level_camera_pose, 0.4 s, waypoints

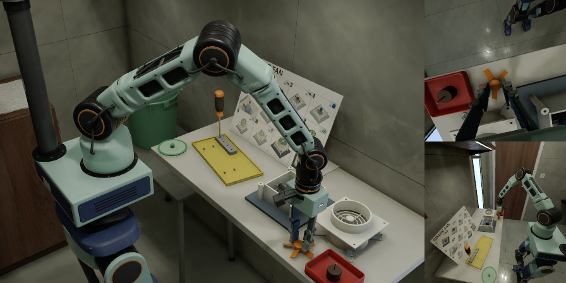R 237 921 951, 0 100 0, -63 0 78, 31. Base. Camera 955, 0 54 84, 100 0 0
R559730488500600500437500578031 B500500500

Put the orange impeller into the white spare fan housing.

R553710504500600500437500578000
